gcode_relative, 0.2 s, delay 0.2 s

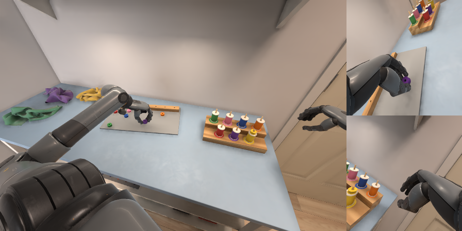R 758 -81 180, 23 44 -87, 71 53 46, 23, tips 17 27 123, 25 66 125, 6 66 125, -14 67 121. L 420 523 65, 3 -1 -100, -96 28 -3, 19, tips 17 -28 124, 25 -65 124, 6 -64 125, -13 -40 62. Base. Head 41 40. Camera 114 56 548, 58 50 -64, 66 -75 0

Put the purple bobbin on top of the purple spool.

T1 G91 G1 X0.0 Y0.0 Z0.0 A0.0 B0.0 C0.0 S22.7
T2 G91 G1 X16.5 Y-30.5 Z17.9 A0.0 B0.0 C0.0 S4.4
